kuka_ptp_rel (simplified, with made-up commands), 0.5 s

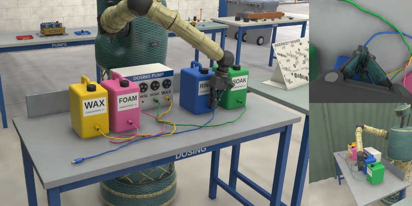R joints 111 11 50 94 113 67 70, 724 25 71, -8 -19 -98, -4 -98 19, 0. Torso joints 694. Base. Camera 2029 -1115 719, -80 49 -35, 52 85 1

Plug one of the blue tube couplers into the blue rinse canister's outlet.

PTP_REL {A1 -0.27, A2 2.53, A3 1.53, A4 0.59, A5 1.12, A6 -1.33, A7 -1.94}
GRIP(33.4)
